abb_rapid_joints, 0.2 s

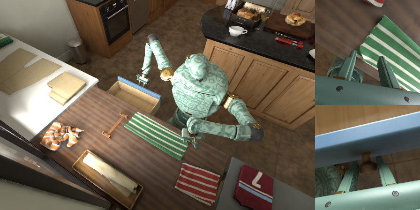R joints 68 134 -137 118 -126 -25 18, 99 -529 703, 53 0 -85, 2 -100 1, 35. L joints 134 31 -103 111 -99 101 69, 477 108 945, 1 0 -100, 41 -91 0, 42. Torso joints 175. Base. Camera 946 136 1920, -51 -28 -81, -51 86 2
T_ROB_R: MoveAbsJ [67.7,134.2,-137.1,117.9,-126.1,-25.2,17.7], vmax, fine, tool0;
T_ROB_R: g_MoveTo 34.9;
T_ROB_L: MoveAbsJ [134.2,31.1,-103.4,110.6,-99.2,100.5,68.7], vmax, fine, tool0;
T_ROB_L: g_MoveTo 41.5;
Set_torso [175.1];
Set_base [0.0,0.0,0.0];

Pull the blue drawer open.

T_ROB_R: MoveAbsJ [67.2,134.4,-138.1,117.3,-126.2,-26.3,18.1], vmax, fine, tool0;
T_ROB_R: g_MoveTo 25.0;
T_ROB_L: MoveAbsJ [134.3,31.1,-103.4,110.8,-99.2,100.5,68.8], vmax, fine, tool0;
Set_base [0.1,-0.1,0.0];
